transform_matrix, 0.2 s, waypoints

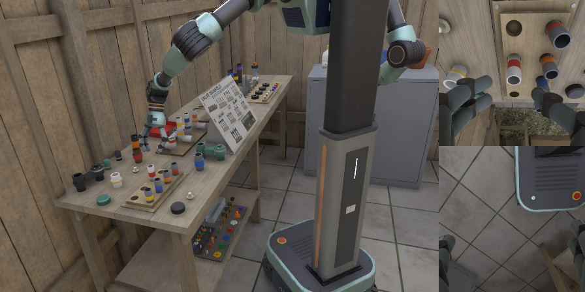R 119 -235 750, 0 0 -100, 0 100 0, 126, tips 0 -75 146, 12 74 147, -12 74 147. L 201 681 922, -27 30 -91, -74 -67 0, 44, tips 0 31 145, 12 -30 147, -12 -30 146. Base. Camera -944 830 1451, 84 -32 -43, -39 -92 -8
right matrix: -1.000 -0.002 0.001 0.119 -0.002 1.000 0.001 -0.235 -0.001 0.001 -1.000 0.750; gripper: 0.126; thumb: 0.000 -0.075 0.146; index: 0.012 0.074 0.147; middle: -0.012 0.074 0.147
left matrix: 0.613 -0.743 -0.268 0.201 -0.678 -0.669 0.304 0.681 -0.405 -0.005 -0.914 0.922; gripper: 0.044; thumb: 0.000 0.031 0.145; index: 0.012 -0.030 0.147; middle: -0.012 -0.030 0.146
base: 0.000 0.000 0.000

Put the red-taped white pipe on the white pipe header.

right matrix: -1.000 -0.002 0.001 0.118 -0.002 1.000 0.002 -0.235 -0.001 0.002 -1.000 0.750
left matrix: 0.648 -0.704 -0.291 0.175 -0.641 -0.711 0.290 0.699 -0.411 -0.001 -0.912 0.905; middle: -0.012 -0.030 0.147
